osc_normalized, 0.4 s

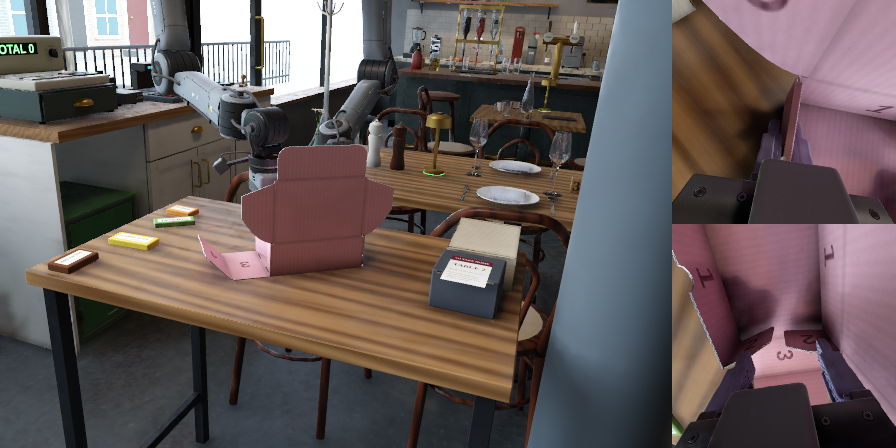R 410 -28 900, 1 0 -100, 98 20 1, 73. L 392 162 845, 54 10 -83, 18 -98 0, 11. Camera 1487 -93 1305, -92 18 -34, 17 98 5

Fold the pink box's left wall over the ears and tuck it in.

[0.001, -0.001, 0.000, 0.000, 0.000, 0.000, -0.56, 0.002, -0.012, -0.031, 0.000, -0.009, 0.005, 0.48]
